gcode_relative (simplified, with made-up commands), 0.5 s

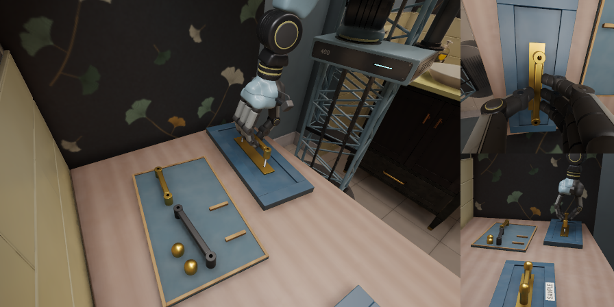R 598 1 88, 7 -3 -100, 95 -30 7, 8, tips 0 -16 175, 30 14 178, 0 14 178, -30 15 178. Base. Camera 1058 355 461, -56 -55 -61, -73 68 5

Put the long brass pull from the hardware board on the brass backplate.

G91 G1 X-0.6 Y-0.3 Z-12.8 A0.0 B0.0 C0.0 S0.0
